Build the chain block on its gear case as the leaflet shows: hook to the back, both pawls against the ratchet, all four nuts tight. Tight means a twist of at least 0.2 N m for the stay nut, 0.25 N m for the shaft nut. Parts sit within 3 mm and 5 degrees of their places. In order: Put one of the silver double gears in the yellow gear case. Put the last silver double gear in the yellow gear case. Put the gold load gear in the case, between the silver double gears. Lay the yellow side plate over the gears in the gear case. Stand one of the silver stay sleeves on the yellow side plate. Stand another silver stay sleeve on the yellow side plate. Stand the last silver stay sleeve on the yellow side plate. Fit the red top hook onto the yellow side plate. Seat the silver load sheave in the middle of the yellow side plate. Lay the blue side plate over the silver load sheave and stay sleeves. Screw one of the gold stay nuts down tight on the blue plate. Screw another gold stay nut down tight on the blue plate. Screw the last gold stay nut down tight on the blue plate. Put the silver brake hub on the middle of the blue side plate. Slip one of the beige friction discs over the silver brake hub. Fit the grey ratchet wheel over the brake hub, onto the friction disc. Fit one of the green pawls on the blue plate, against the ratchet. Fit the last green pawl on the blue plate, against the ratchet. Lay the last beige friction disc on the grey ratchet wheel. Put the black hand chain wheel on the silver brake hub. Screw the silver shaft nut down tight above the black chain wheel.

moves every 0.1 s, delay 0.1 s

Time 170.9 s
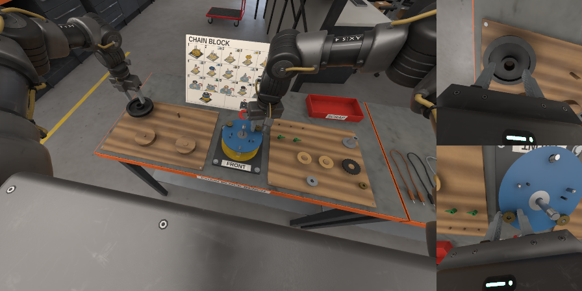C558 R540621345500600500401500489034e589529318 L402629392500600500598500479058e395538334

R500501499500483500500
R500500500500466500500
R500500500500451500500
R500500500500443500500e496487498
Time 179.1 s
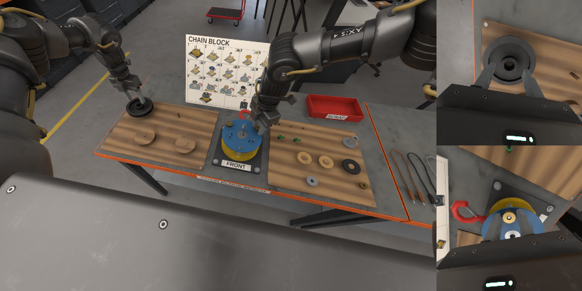C558 R540622345500600500558500419033e584520316 L402629392500600500598500479058e395538334

R500500500500442500500
R500499500500441500500e495494499
R500500499500441500500
R501500500500442500500e502501500
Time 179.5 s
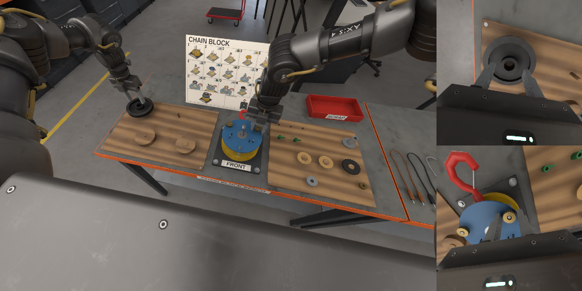C558 R540622345500600500597500476033e582517316 L402629392500600500598500479058e395538334

R501500500500442500500
R501500500500441500500e501500500
R500499500500441500500e500498499
R500500499500441500500e502501500
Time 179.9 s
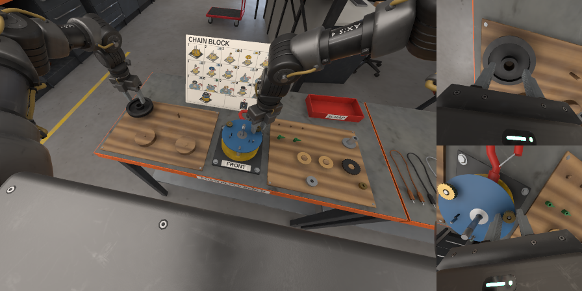C558 R540622345500600500585500553033e582516316 L402629392500600500598500479058e395538334

R500500500500442500500e500500500
R500500500500442500500e501501500
R500500500500441500500e500500500
R500500500500441500500e501501500
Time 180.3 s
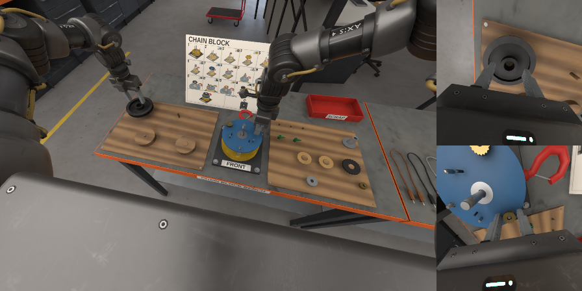C558 R540622345500600500521500598033e582516316 L402629392500600500598500479058e395538334

R500500499500441500500e500500500
R500500499500442500500
R500499500500442500500
R500499500500442500500
